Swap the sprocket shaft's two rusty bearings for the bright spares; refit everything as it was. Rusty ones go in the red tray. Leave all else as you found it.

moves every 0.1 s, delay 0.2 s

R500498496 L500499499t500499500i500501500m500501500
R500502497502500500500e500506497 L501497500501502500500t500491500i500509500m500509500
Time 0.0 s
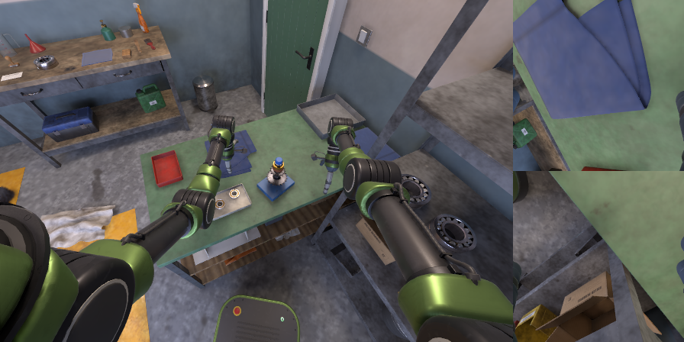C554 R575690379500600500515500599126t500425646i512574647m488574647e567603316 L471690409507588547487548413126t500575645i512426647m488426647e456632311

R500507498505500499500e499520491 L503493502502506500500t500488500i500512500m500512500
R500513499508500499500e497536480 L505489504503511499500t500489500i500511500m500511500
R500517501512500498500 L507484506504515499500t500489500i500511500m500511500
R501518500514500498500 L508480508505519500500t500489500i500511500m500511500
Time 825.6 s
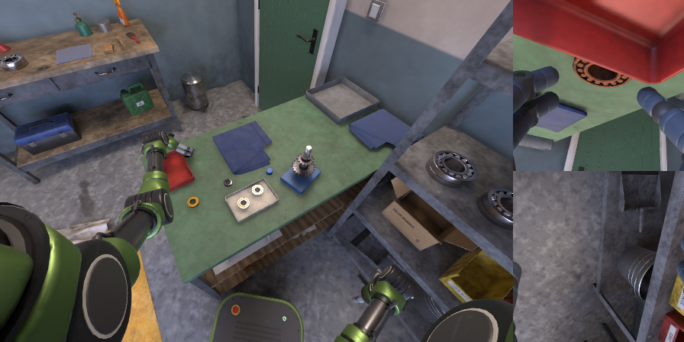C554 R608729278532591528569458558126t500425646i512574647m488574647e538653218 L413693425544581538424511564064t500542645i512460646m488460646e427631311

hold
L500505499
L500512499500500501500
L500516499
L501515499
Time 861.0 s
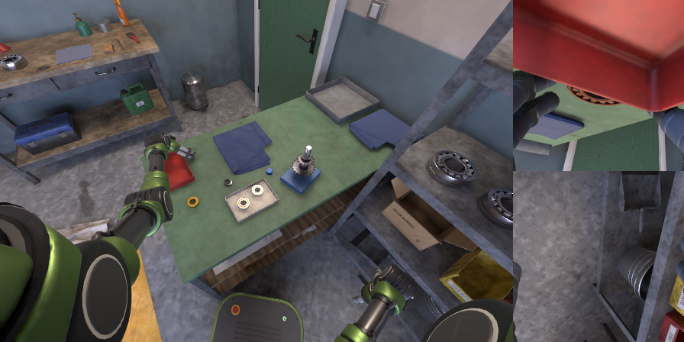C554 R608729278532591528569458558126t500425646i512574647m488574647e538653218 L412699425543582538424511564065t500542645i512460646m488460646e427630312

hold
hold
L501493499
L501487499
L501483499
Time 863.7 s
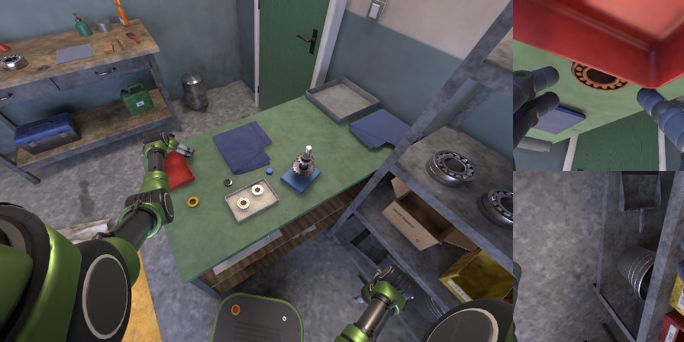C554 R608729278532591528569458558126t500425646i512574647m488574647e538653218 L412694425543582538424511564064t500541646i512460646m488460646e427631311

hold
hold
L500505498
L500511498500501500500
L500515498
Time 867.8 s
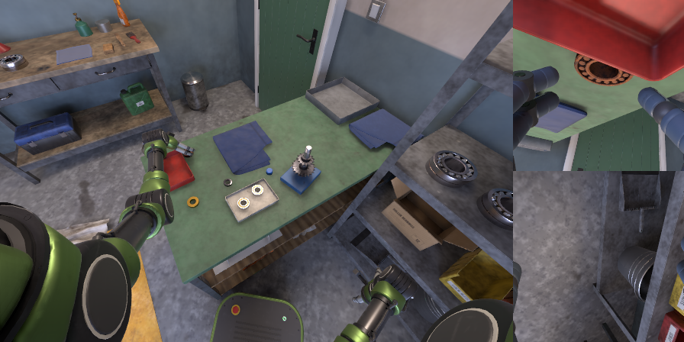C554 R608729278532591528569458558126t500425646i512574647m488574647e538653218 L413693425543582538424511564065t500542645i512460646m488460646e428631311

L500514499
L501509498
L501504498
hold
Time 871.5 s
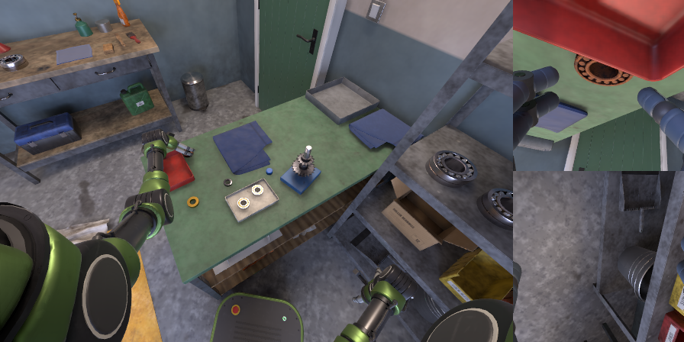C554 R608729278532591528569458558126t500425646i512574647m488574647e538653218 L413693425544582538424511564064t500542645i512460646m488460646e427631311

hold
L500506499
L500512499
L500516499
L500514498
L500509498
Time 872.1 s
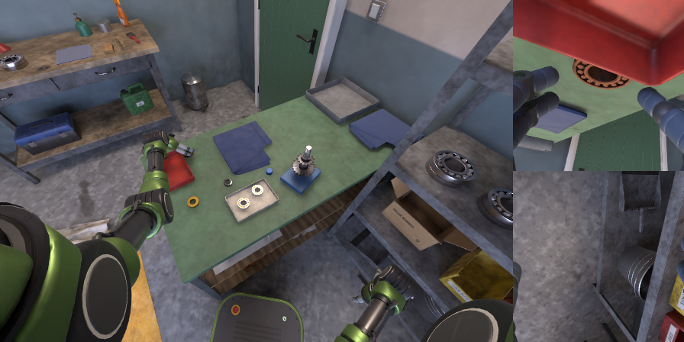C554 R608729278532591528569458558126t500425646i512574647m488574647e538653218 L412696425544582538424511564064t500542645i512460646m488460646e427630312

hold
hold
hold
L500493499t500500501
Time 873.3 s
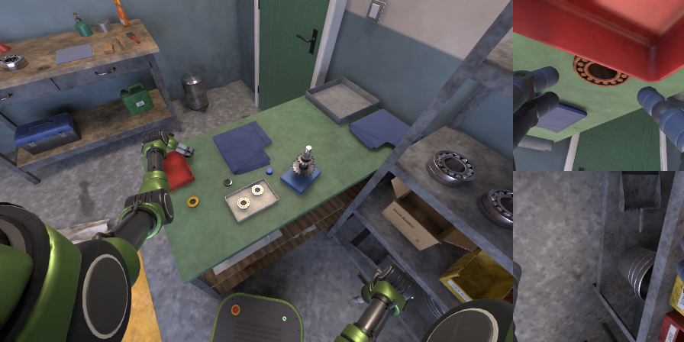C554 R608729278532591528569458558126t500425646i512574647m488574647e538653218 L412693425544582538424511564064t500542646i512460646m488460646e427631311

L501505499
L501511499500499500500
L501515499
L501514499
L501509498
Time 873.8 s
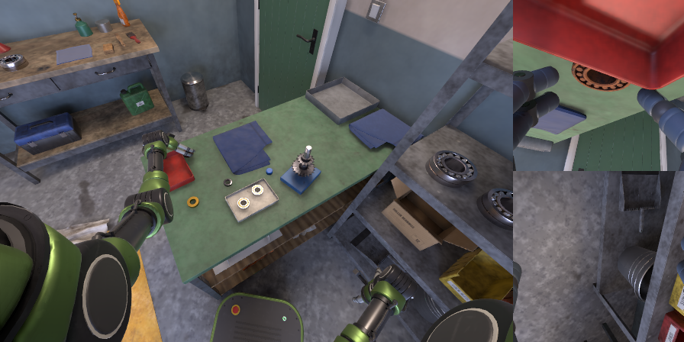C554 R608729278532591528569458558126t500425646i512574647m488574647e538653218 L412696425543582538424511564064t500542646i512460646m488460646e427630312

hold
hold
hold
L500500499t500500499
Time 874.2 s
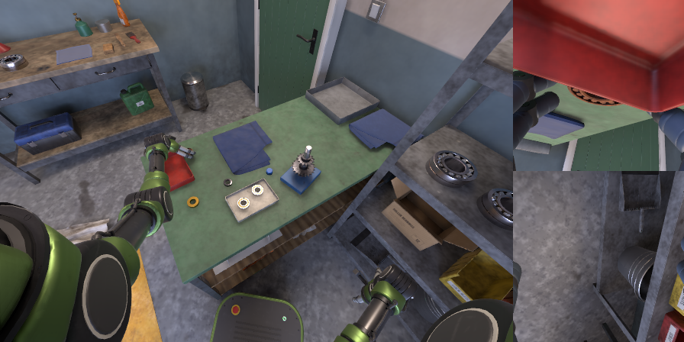C554 R608729278532591528569458558126t500425646i512574647m488574647e538653218 L412699425543582538424511564064t500541646i512460646m488460646e427630312

L500499499
L500494499
L500487499
L500483499
L501483499
L501488499
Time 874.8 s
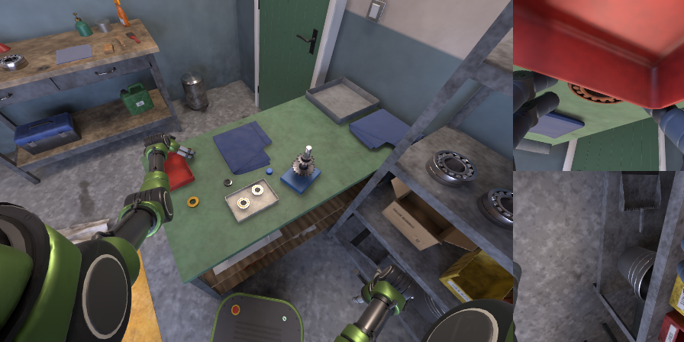C554 R608729278532591528569458558126t500425646i512574647m488574647e538653217 L412697425543582538424511564064t500541645i512460646m488460646e427630311

hold
hold
L500498499
hold
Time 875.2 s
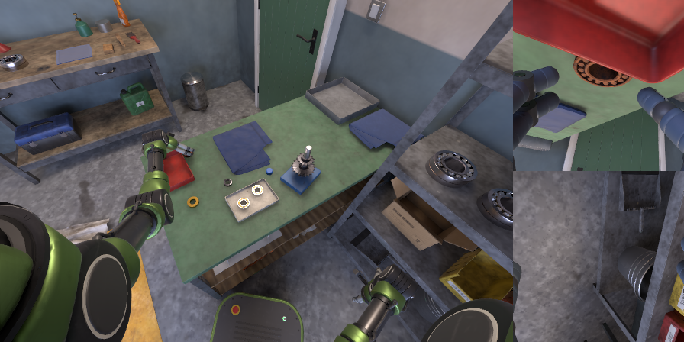C554 R608729278532591528569458558126t500425646i512574647m488574647e538653218 L412693425543582538424511564064t500541645i512460646m488460646e427631311

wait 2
L500505499
L500512499
L500515499
L501514498
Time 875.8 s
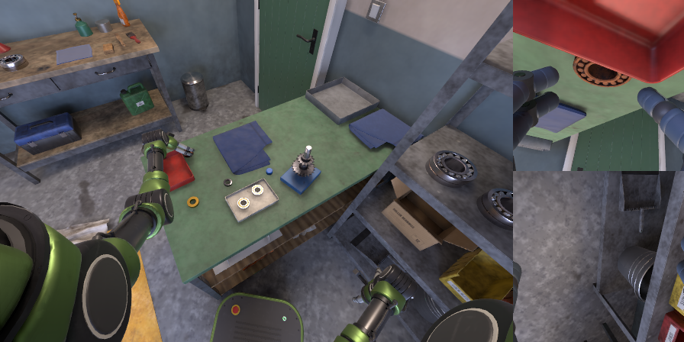C554 R608729278532591528569458558126t500425646i512574647m488574647e538653218 L412696425543582538424511564064t500541645i512460646m488460646e427631311

L501509498
hold
hold
hold
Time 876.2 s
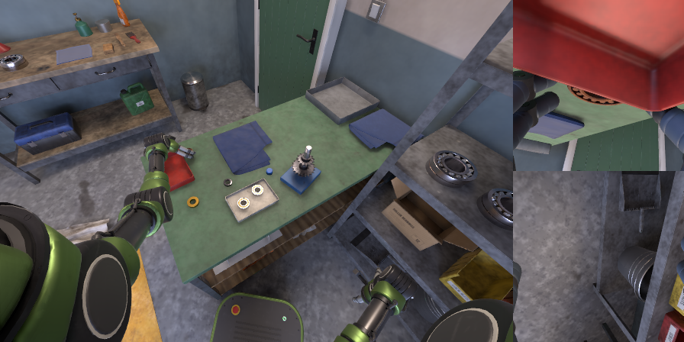C554 R608729278532591528569458558126t500425646i512574647m488574647e538653218 L412699425543582538424511564064t500541645i512460646m488460646e427630312

L500493499t500500501
L500487499
L500483499
L501484498
L501488499
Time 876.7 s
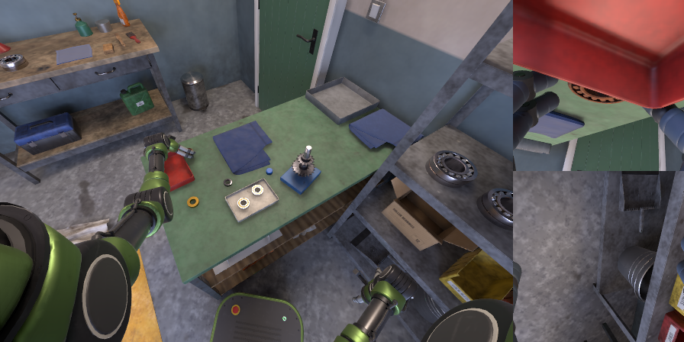C554 R608729278532591528569458558126t500425646i512574647m488574647e538653217 L412696425543582538424511564064t500542646i512460646m488460646e427631311

hold
hold
L500498499
hold
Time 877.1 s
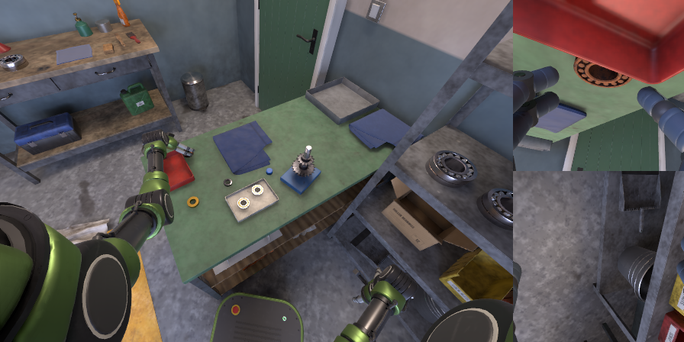C554 R608729278532591528569458558126t500425646i512574647m488574647e538653218 L412693425543582538424511564064t500542646i512460646m488460646e427631311

hold
L500505499
L500512499500501501500
L500515499
L501514498
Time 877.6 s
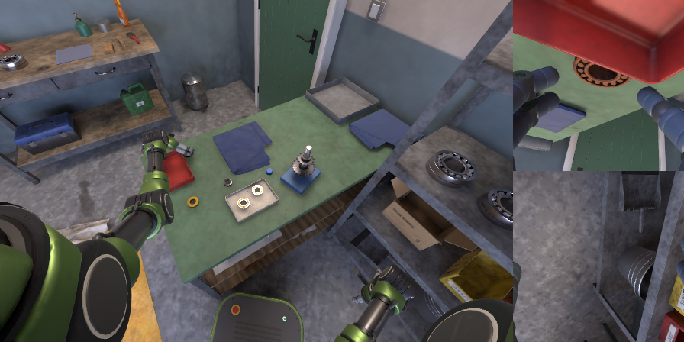C554 R608729278532591528569458558126t500425646i512574647m488574647e538653218 L412696425543582538424511564064t500542646i512460646m488460646e427631311

L501509498500500500500
hold
hold
hold
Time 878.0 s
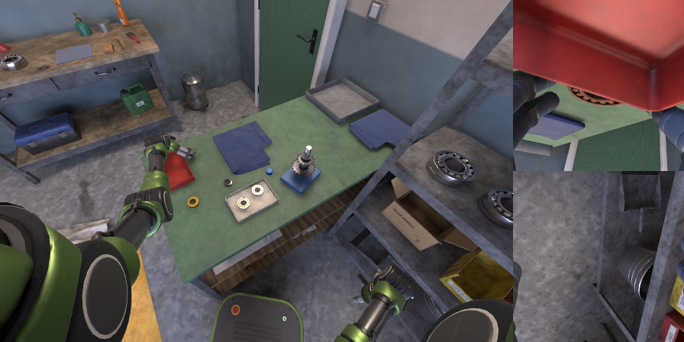C554 R608729278532591528569458558126t500425646i512574647m488574647e538653218 L412699424543582537424511564064t500541646i512460646m488460646e427630312

L500494499t500500499
L500488499
L500483499
L501483498
L501487498
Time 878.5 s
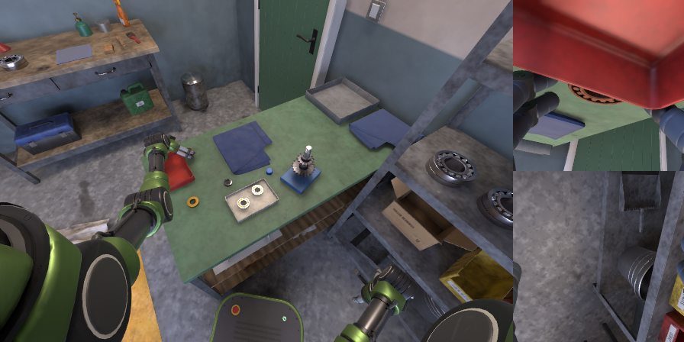C554 R608729278532591528569458558126t500425646i512574647m488574647e538653217 L412697424543582537424511564064t500541645i512460646m488460646e427630311

hold
hold
hold
hold
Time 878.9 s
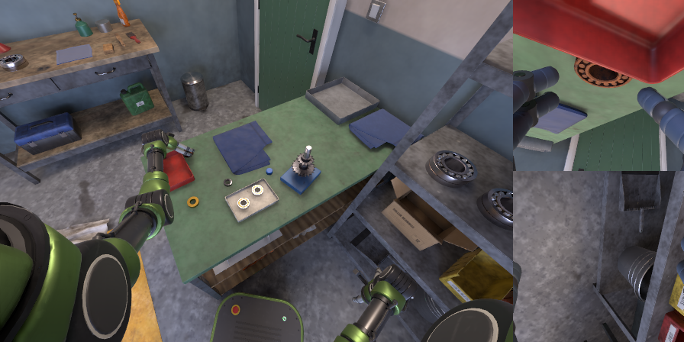C554 R608729278532591528569458558126t500425646i512574647m488574647e538653218 L412693424543582537424511564064t500541645i512460646m488460646e427631311

L500506500
L501512500
L501515500
L501513499
L501509499
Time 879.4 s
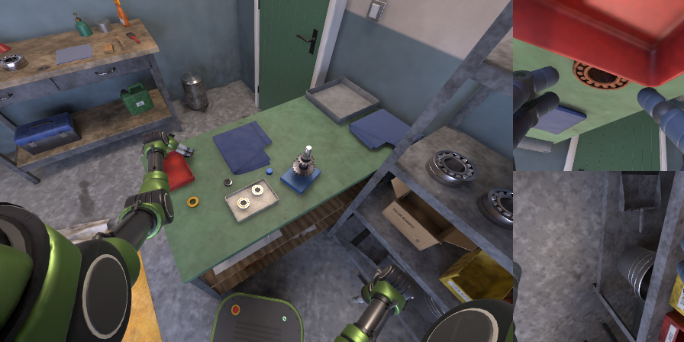C554 R608729278532591528569458558126t500425646i512574647m488574647e538653218 L412696425543582537424511564064t500541645i512460646m488460646e427630312

hold
hold
hold
Lt500500501
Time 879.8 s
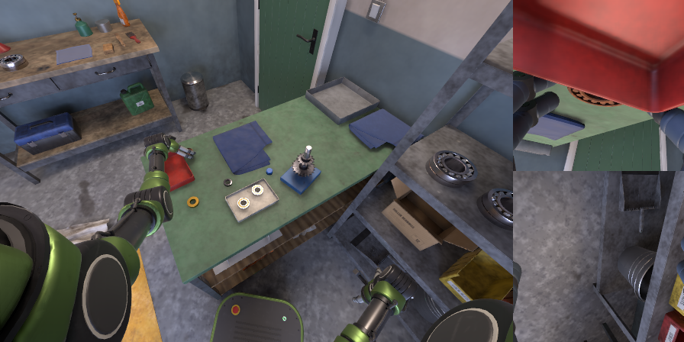C554 R608729278532591528569458558126t500425646i512574647m488574647e538653218 L412699425543582538424511564064t500541645i512460646m488460646e427629312

L500499499
L500496499
L500490498
L500485499
L500483499
L501485499
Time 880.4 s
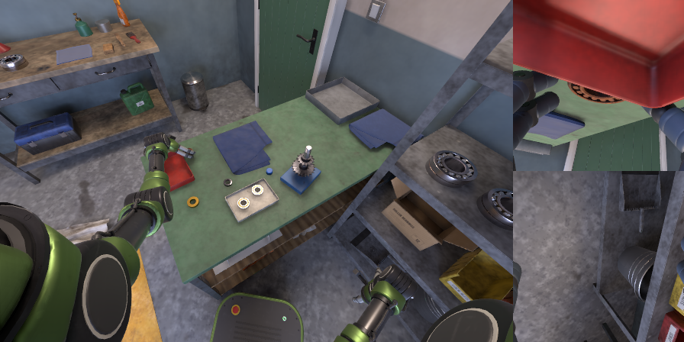C554 R608729278532591528569458558126t500425646i512574647m488574647e538653217 L412696425543582538424510564064t500541646i512460646m488460646e427630312

hold
hold
hold
hold
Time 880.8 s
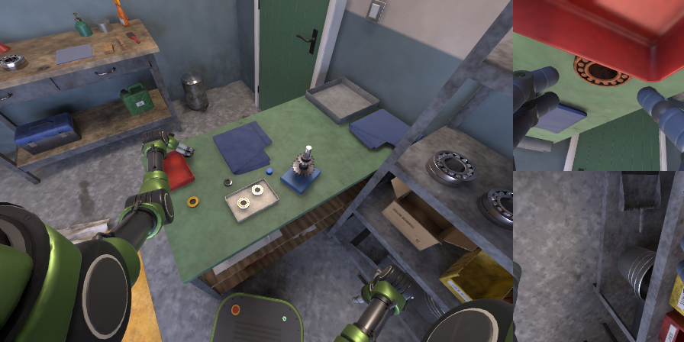C554 R608729278532591528569458558126t500425646i512574647m488574647e538653218 L412693425543582537424511564064t500541646i512460646m488460646e427631311

L500505499
L500512499
L500515499
L500514499
L500509498
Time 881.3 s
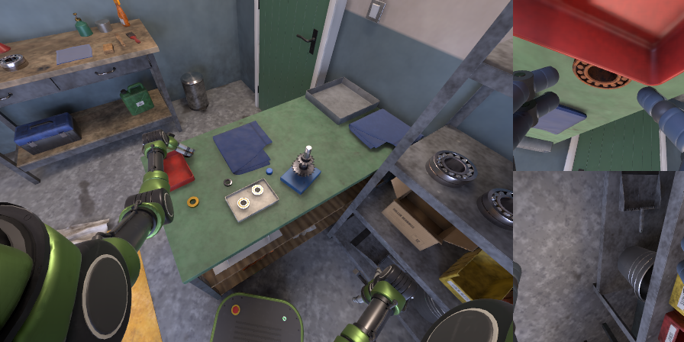C554 R608729278532591528569458558126t500425646i512574647m488574647e538653218 L412696425543582537424511564064t500541646i512460646m488460646e427630312

hold
hold
hold
L501494499t500500499
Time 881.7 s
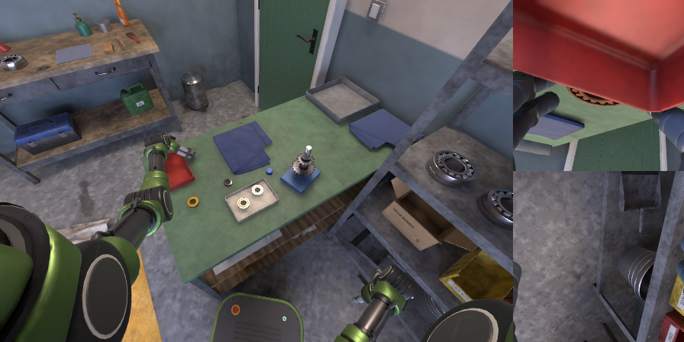C554 R608729278532591528569458558126t500425646i512574647m488574647e538653218 L412699425543582538424511564064t500541646i512460646m488460646e427630312

L501488499
L501483499
L501483499
L501487499
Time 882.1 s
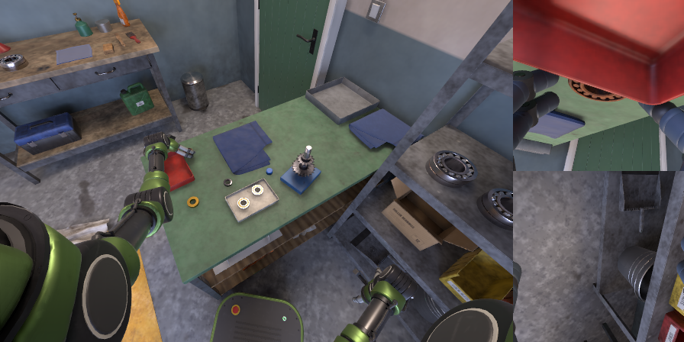C554 R608729278532591528569458558126t500425646i512574647m488574647e538653217 L412696425543582538424510564064t500541645i512460646m488460646e427630311

hold
hold
hold
hold
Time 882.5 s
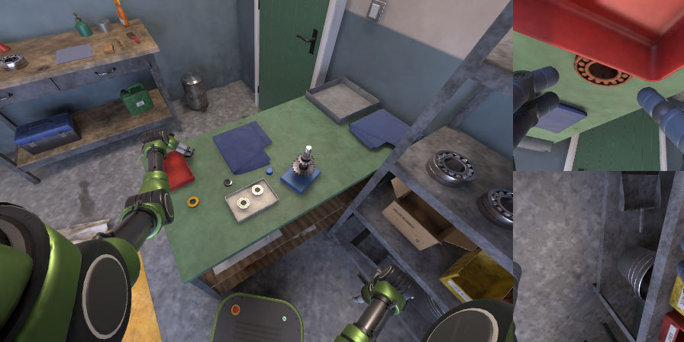C554 R608729278532591528569458558126t500425646i512574647m488574647e538653218 L412693425543582537424511564064t500541645i512460646m488460646e427631311

L500505499
L500512499
L500515499
L500514499
L501509499
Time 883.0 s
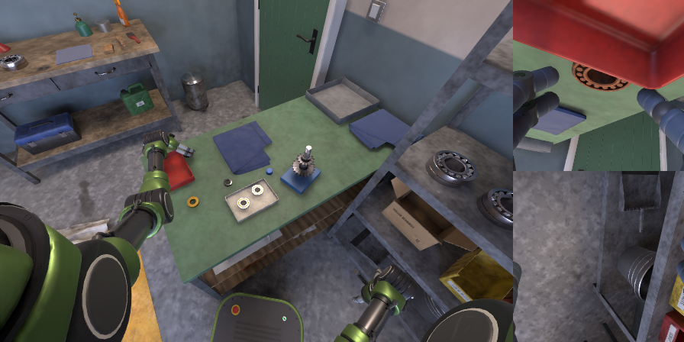C554 R608729278532591528569458558126t500425646i512574647m488574647e538653218 L412697425543582537424511564064t500541645i512460646m488460646e427630312

hold
hold
hold
L500493498
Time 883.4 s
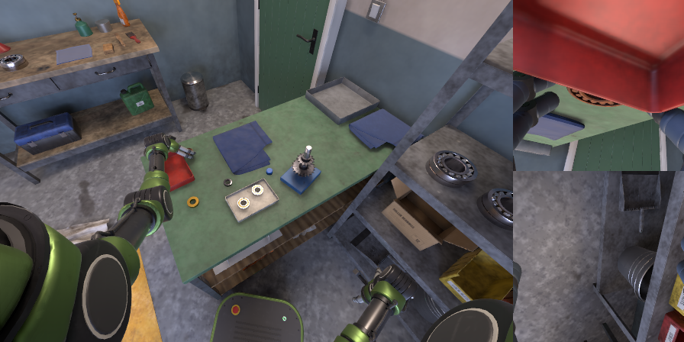C554 R608729278532591528569458558126t500425646i512574647m488574647e538653218 L412699425543582537424511564064t500541645i512460646m488460646e427629313

L500487498
L500483498
L501484498
L501488499
hold
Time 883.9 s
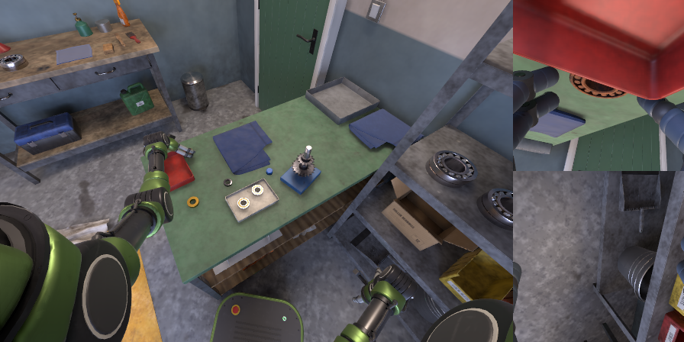C554 R608729278532591528569458558126t500425646i512574647m488574647e538653218 L412695424543582538424511564064t500541645i512460646m488460646e427631311

hold
hold
hold
L500505499501500499500
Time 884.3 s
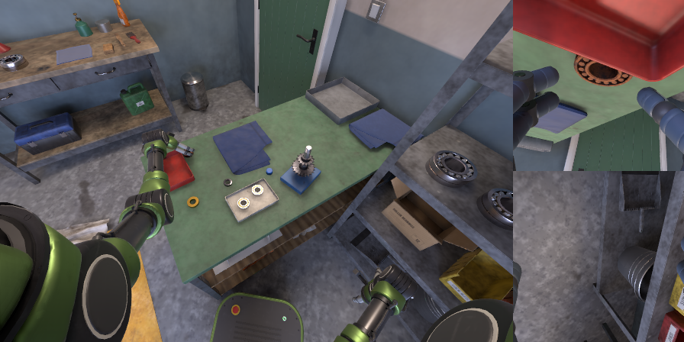C554 R608729278532591528569458558126t500425646i512574647m488574647e538653218 L413693425543582537424511564064t500541645i512460646m488460646e427631311

L500512499
L500516499
L500514499
L500509498
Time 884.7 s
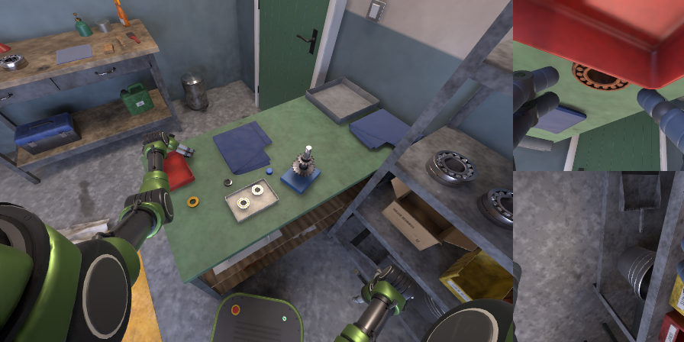C554 R608729278532591528569458558126t500425646i512574647m488574647e538653218 L412697425544581538424511564064t500541645i512460646m488460646e427630312

hold
hold
hold
L501493499t500500501
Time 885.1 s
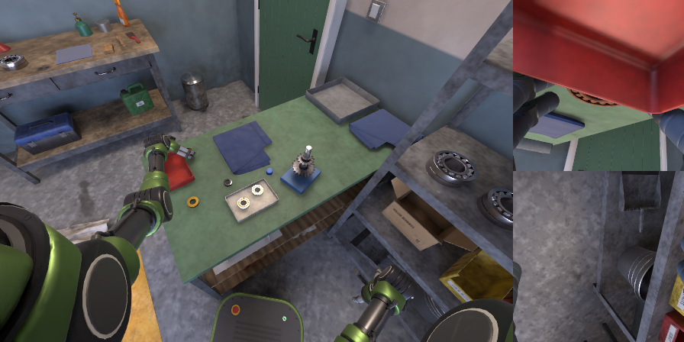C554 R608729278532591528569458558126t500425646i512574647m488574647e538653218 L412699425544581538424511564064t500541645i512460646m488460646e427630312

L501487499
L501483499
L500484499
L500488499
hold
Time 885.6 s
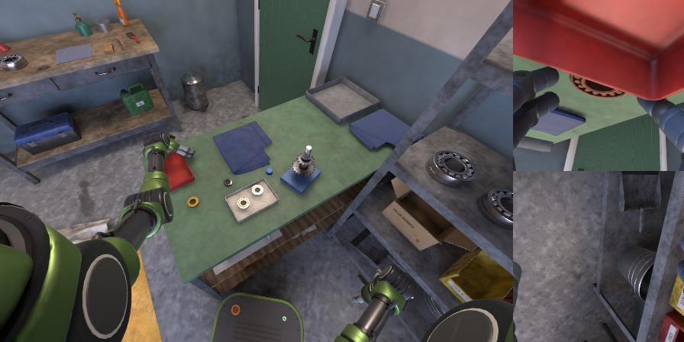C554 R608729278532591528569458558126t500425646i512574647m488574647e538653217 L412695425544581538424511564064t500541646i512460646m488460646e427631311

hold
hold
hold
L501491499
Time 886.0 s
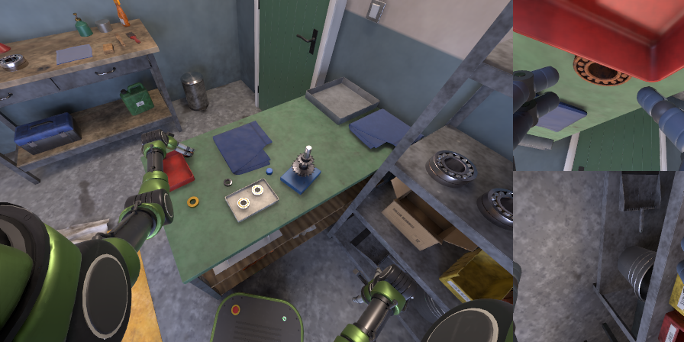C554 R608729278532591528569458558126t500425646i512574647m488574647e538653218 L412693425544581538424511564064t500541646i512460646m488460646e427631311

L501482499
L501470499
L501460499
L500454499
L500454499
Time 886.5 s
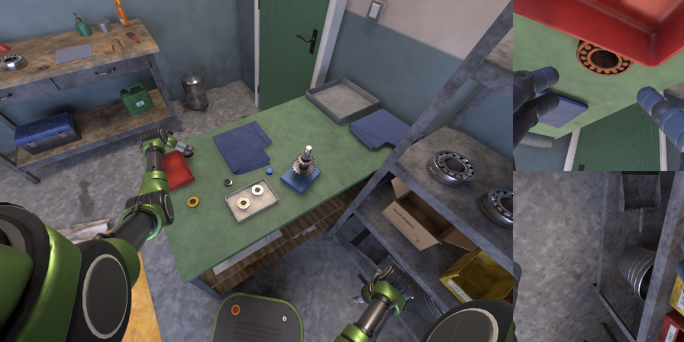C554 R608729278532591528569458558126t500425646i512574647m488574647e538653218 L412688425544581538424511564064t500541646i512460646m488460646e428632310

L500462499
L501471499
L501483499
L501491499
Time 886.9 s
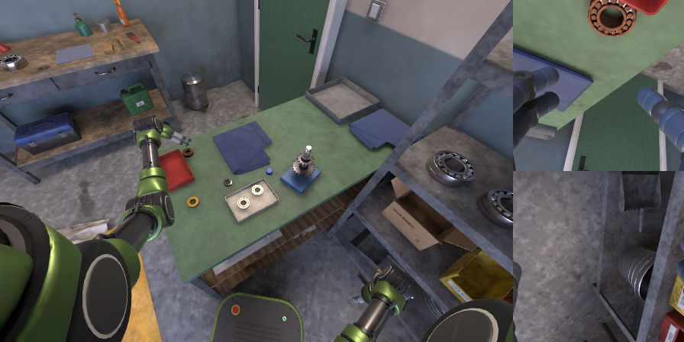C554 R608729278532591528569458558126t500425646i512574647m488574647e538653218 L412674425544581538424511564064t500541646i512460646m488460646e428632310

hold
hold
L500498499
hold
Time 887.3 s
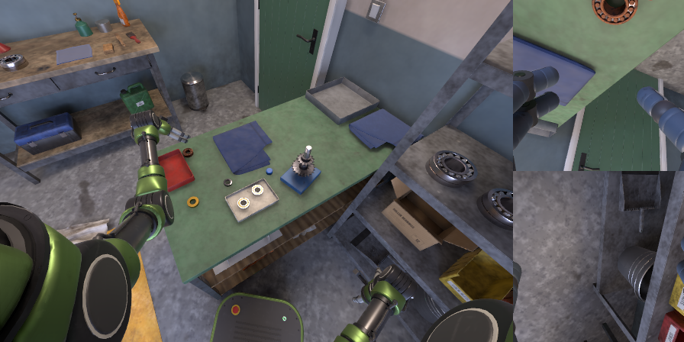C554 R608729278532591528569458558126t500425646i512574647m488574647e538653218 L412671425544581538424511564064t500541646i512460646m488460646e428632310

hold
L497505502
L495513506500499501500
L495528506
L497540504
L499550500
